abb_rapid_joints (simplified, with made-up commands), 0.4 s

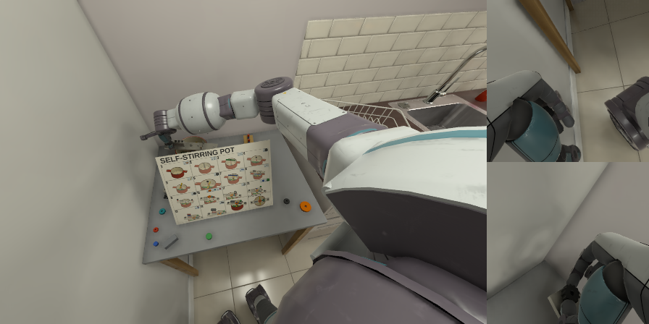R joints 83 28 -97 75 40 -53 73, 860 -100 888, 4 1 -100, 100 -8 4, 9, tips 24 37 133, 28 77 136, 9 55 88. L joints -37 18 -9 114 2 -55 19, 79 221 561, -45 -1 -89, -89 0 45, 30, tips 21 -33 153, 30 -83 154, 6 -83 155. Torso joints 558. Base. Head -36 51. Camera 104 -45 1532, 51 -37 -78, -59 -81 0
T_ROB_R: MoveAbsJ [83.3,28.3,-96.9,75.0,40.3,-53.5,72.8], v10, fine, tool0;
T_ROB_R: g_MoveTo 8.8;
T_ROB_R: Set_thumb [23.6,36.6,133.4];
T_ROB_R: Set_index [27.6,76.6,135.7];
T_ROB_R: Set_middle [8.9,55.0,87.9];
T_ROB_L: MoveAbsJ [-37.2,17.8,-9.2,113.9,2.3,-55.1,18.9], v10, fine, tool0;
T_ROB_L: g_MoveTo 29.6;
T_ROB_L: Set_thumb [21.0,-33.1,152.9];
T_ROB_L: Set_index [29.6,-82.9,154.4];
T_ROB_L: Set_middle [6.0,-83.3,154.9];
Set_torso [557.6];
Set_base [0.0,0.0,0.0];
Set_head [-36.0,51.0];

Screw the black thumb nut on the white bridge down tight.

T_ROB_R: MoveAbsJ [83.3,28.3,-96.9,74.9,40.4,-53.4,72.8], v10, fine, tool0;
T_ROB_R: g_MoveTo 14.8;
T_ROB_R: Set_thumb [22.4,33.6,132.7];
T_ROB_R: Set_index [28.3,82.3,134.8];
T_ROB_R: Set_middle [8.9,55.1,87.2];
T_ROB_L: g_MoveTo 29.8;
T_ROB_L: Set_thumb [21.0,-32.9,153.0];
T_ROB_L: Set_index [29.6,-83.6,154.6];
T_ROB_L: Set_middle [6.0,-83.1,155.3];
